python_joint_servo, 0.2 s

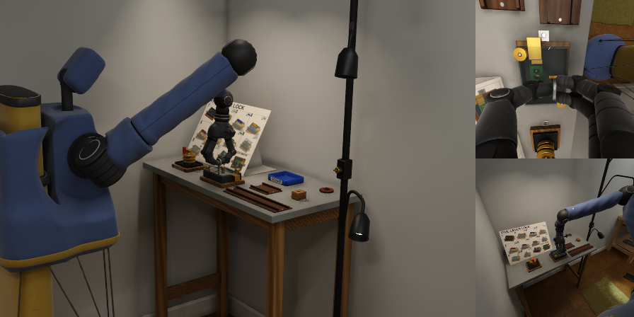R joints 131 22 -118 111 -66 36 -3, 659 -40 936, -9 0 -100, -100 1 9, 0, tips 0 -13 158, 15 9 160, -15 10 159. Torso joints 466. Base. Camera -837 -2288 1658, 56 79 -25, 82 -57 1
arm.servo_j([2.295, 0.380, -2.065, 1.941, -1.157, 0.633, -0.053])
arm.gripper.move(0.000)
arm.move_thumb(0.000, -0.013, 0.158)
arm.move_index(0.015, 0.009, 0.160)
arm.move_middle(-0.015, 0.010, 0.159)
torso.move(0.466)
base.move(0.000, 0.000, 0.000)

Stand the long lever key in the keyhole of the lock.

arm.servo_j([2.296, 0.380, -2.064, 1.942, -1.158, 0.634, -0.052])
arm.gripper.move(0.002)
arm.move_thumb(0.000, -0.015, 0.158)
arm.move_index(0.015, 0.011, 0.160)
arm.move_middle(-0.015, 0.012, 0.159)
